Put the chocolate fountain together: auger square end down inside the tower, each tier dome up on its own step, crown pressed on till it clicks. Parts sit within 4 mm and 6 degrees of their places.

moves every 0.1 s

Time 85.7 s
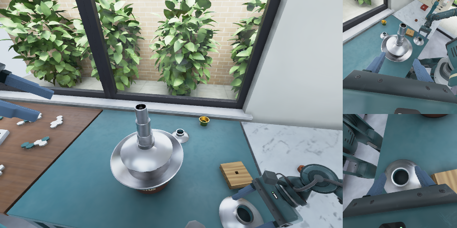C536 R551622291435575491486500599078e631560238 L435540312572564526533500406076e375570266 E508536

R501499500500500500460
R500500500500500500460
R500500500500500500460
R500500500500500500460
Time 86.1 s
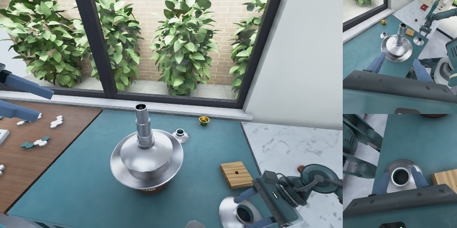C536 R551622291435575491486500599055e631560238 L435540312572564526533500406076e375570266 E508536

R500500500500500500460
R500500500500500500490
R500500500500500500490
R500500500500500500490
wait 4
R499489501500501500500
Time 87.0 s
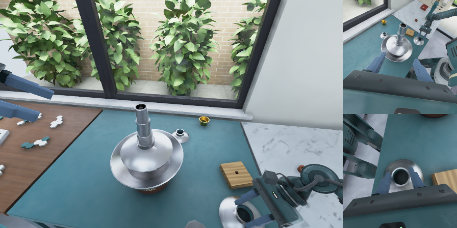C536 R552622291435575491486500599048e631560238 L435540312572564526533500406076e375570266 E508536

R497476502500502500500
R491462505500503500500
R484454508500504501500
R478450511500507501500
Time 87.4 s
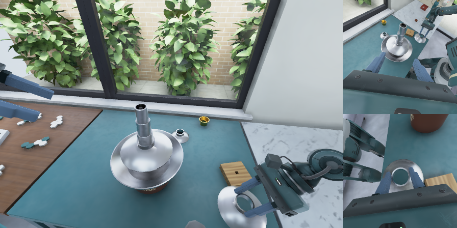C536 R548608293435576494490499600048e632557238 L435540312572564526533500406076e375570266 E508536

R474451513500509500500
R471453514500508500500
R470454515500507501500
R470454516499507501500e489491536
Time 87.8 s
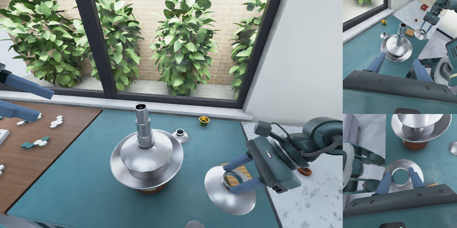C536 R535585299434575503504499600048e630555249 L435540312572564526533500406076e375570266 E508536

R471454516499507500500
R471455516500507500500
R471455515500507500500
R470455515500507500500
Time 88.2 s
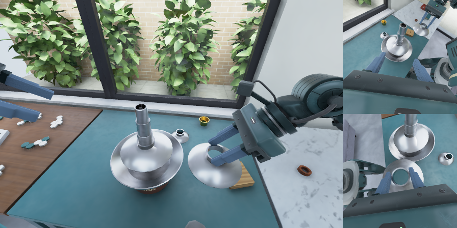C536 R524569305435576508513500599048e623549265 L435540312572564526533500406076e375570266 E508536

R470454516500507500500
R470455516500507500500
R468457517500508501500e471469530
R465460519501509501500e469467527
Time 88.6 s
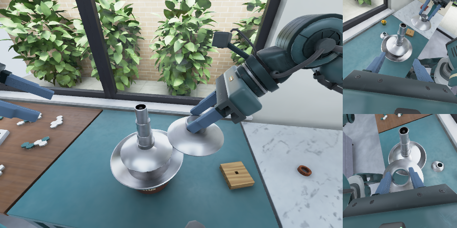C536 R509548313436576516525500597048e611538280 L435540312572564526533500406076e375570266 E508536

R462464520501508500500
R458472521501507500500
R455481523500506500500
R454492524500506500500
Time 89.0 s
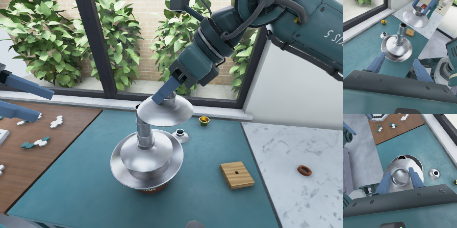C536 R494538320439576522533500594048e595526291 L435540312572564526533500406076e375570266 E508536

R456500523501505501500
R465510519501504501500
R476516513501503500500
R487519507500502500500
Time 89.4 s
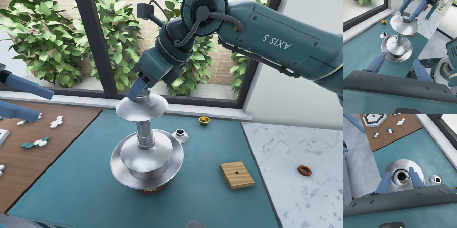C536 R478541328440576526539499592048e581525296 L435540312572564526533500406076e375570266 E508536

R495517503
R499510501
R501504500
hold
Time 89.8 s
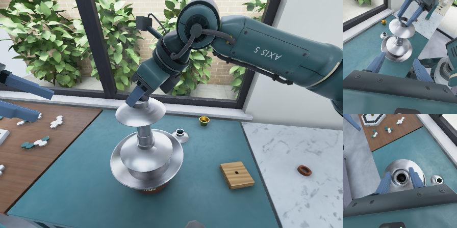C536 R477545329440575526540500592048e580527297 L435540312572564526533500406076e375570266 E508536

hold
hold
R500508499
R500518499
R501525499
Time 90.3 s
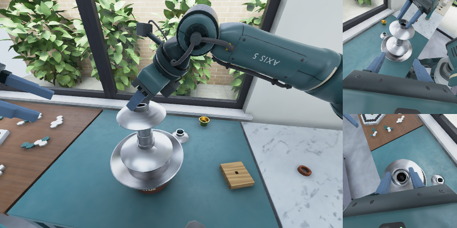C536 R477549329440576526540500592048e581529297 L435540312572564526533500406076e375570266 E508536

R501526500
R500523499
R500517500
R500514500
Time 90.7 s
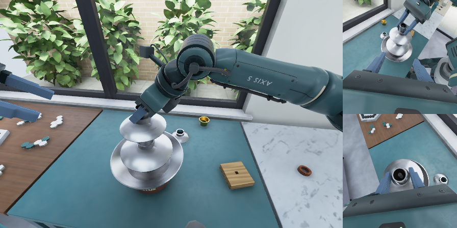C536 R477558329440575526540499592048e582534298 L435540312572564526533500406076e375570266 E508536

R500516500
R500520499
R501522499
R500521499
